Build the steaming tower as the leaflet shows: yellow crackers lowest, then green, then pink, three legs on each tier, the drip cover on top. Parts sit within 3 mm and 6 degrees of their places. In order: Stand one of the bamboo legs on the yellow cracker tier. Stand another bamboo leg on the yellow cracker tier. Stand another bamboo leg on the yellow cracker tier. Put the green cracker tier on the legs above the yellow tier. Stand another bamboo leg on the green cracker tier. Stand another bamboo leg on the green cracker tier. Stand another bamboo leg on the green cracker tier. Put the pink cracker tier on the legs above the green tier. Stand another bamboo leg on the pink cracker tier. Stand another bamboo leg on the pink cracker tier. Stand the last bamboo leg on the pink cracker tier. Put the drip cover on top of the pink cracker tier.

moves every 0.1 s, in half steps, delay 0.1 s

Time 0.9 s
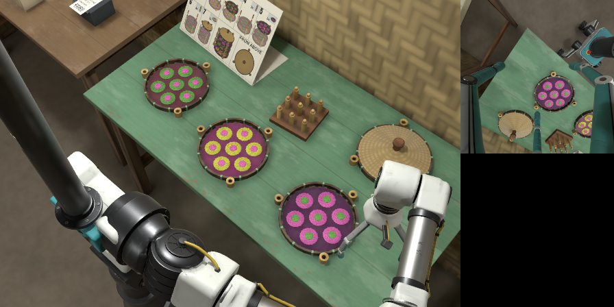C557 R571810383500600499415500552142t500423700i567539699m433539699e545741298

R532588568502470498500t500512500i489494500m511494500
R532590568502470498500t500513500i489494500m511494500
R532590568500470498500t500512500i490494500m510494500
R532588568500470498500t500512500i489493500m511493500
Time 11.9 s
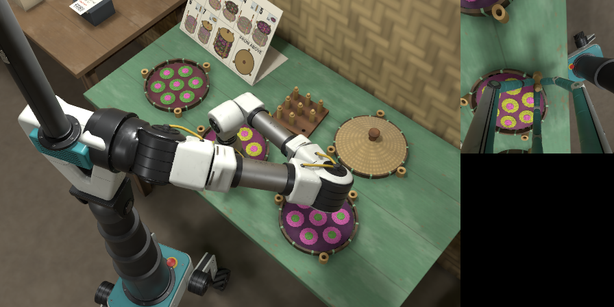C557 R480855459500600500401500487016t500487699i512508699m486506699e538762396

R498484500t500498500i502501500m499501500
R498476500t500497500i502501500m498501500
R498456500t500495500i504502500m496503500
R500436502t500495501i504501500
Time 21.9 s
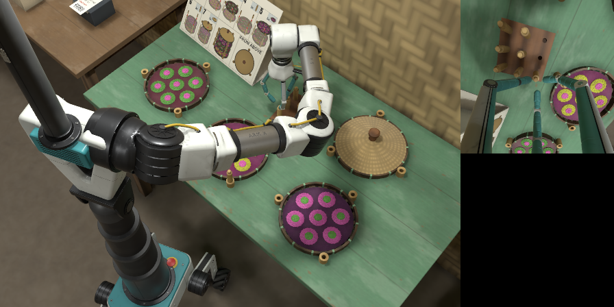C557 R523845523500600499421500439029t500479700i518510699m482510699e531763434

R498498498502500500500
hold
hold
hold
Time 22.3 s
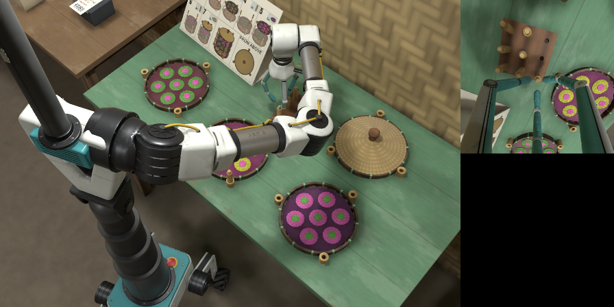C557 R523846523500600500421500439029t500479700i518510699m482510699e531763434

R498510500
R498524500
R498544498
R498554498t500503500i498499500m501499501
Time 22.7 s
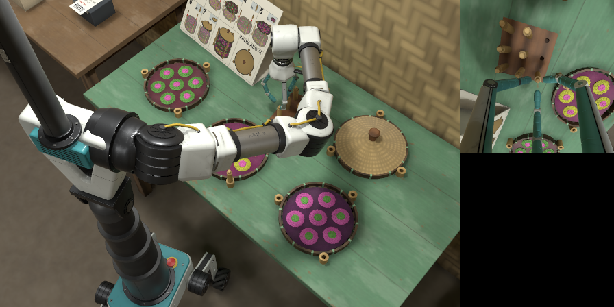C557 R523849523500600500421500439029t500479700i518510699m482510699e531765434

R498552498t500505500i496498500m503498501
R498542498t500505500i496498500m504498500
Rt500505500i496498500m505497500
R496510498t500505500i496498500m505497500
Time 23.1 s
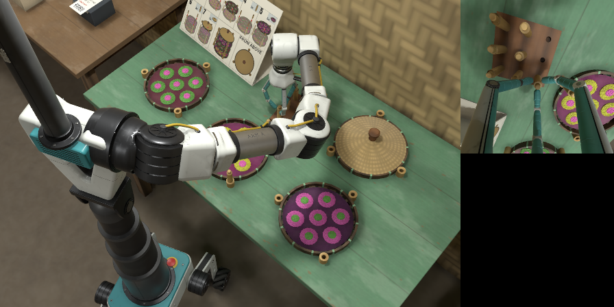C557 R523856523500600500421500439020t500484700i514508699m485509700e529768435

Rt500505500i496498500m504497500
Rt500501499i499499499m502499499
Rt500506498i493496497m508495497
Rt500511495i486492494m515492493
Rt500514495i482490493m518490492
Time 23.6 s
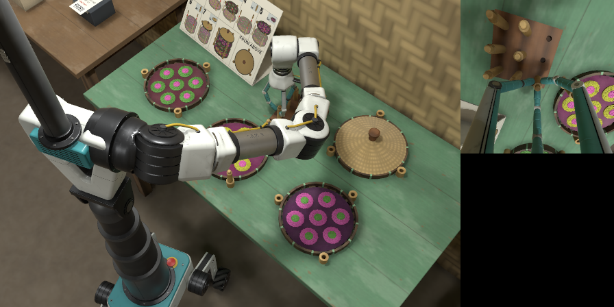C557 R523857523500600500421500439014t500488699i512507699m488507699e529768435

hold
R498492500t500512496
R498482500
R490468499
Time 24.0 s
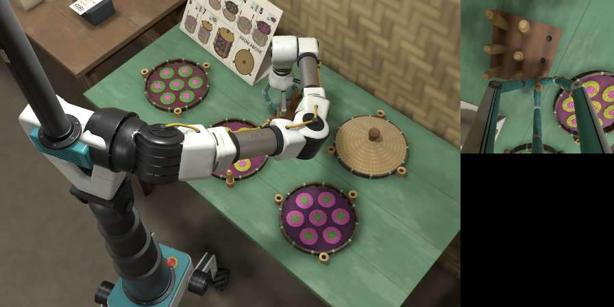C557 R523857523500600500421500439013t500489699i512507699m489507699e529768435

R476458496
R449456491e508482498
R421458485
R393464481
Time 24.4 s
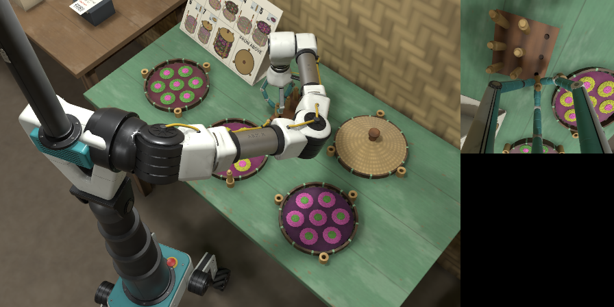C557 R519851522500600500421500439013t500489699i512507699m489507699e531765434

R374472476
R364478474
R360484475
R358488475
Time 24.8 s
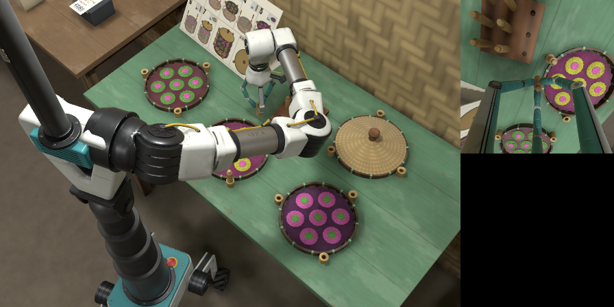C557 R500847519500600501421501439013t500489699i512507699m489507699e530766436

R356490475
R358494475
R358498475
R364502474
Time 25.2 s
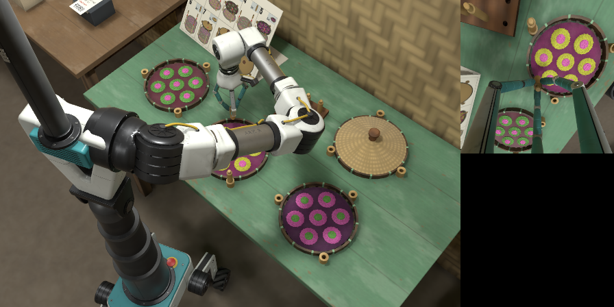C557 R477846515500600501421501439013t500489699i512507699m489507699e525770442

R376506478i482491493
R399510480
R429516486
R457516491
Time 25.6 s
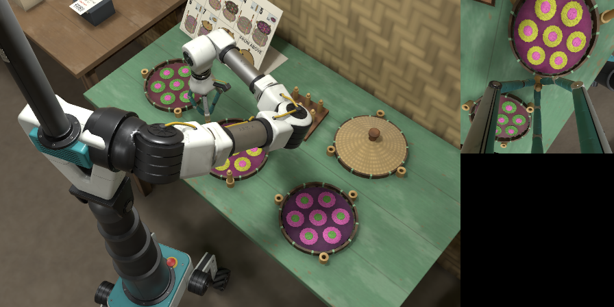C557 R459847512500600500421501439013t500489699i512507699m489507699e519774448

R480512495
hold
hold
hold
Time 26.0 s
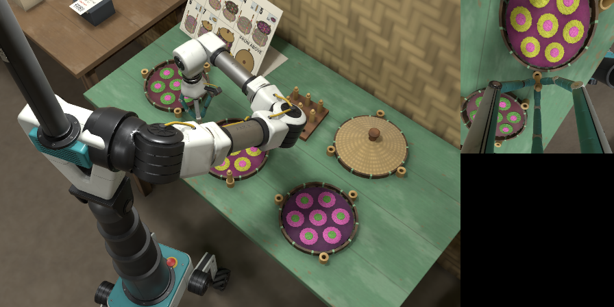C557 R455849511500600500421500439013t500489699i512507699m489507699e518776448

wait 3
R498502500
R498506500
R496510500
R496512498
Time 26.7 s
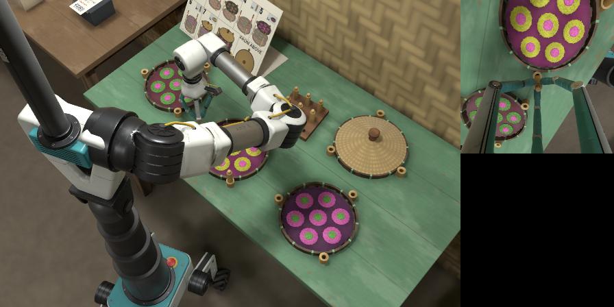C557 R455850512500600500421500439013t500489699i512507699m489507699e517776448

R496512498
R498512498
R498512498
R498514498i482491493m518491493
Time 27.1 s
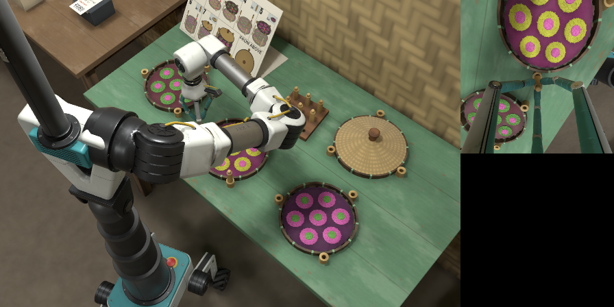C557 R455852512500600500421500439013t500489699i512507699m489507699e517777448

R498514498
R498514500
hold
hold
